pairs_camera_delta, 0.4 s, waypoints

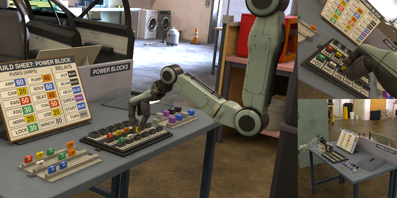R -42 107 1702, -8 97 25, -81 -21 55, 2, tips 19 45 148, 29 66 150, 7 66 149, -14 51 67. Base. Camera 613, 8 -96 -25

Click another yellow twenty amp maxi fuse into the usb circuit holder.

position x=-2 y=+19 z=+5 grip=-2 thumb thumb_x=+3 thumb_y=+29 thumb_z=-12 index index_x=-3 index_y=-18 index_z=-8 middle middle_x=-1 middle_y=-15 middle_z=-8 ring ring_x=+0 ring_y=+0 ring_z=+0 | base forward=+0 left=+0 turn_left=+0.0
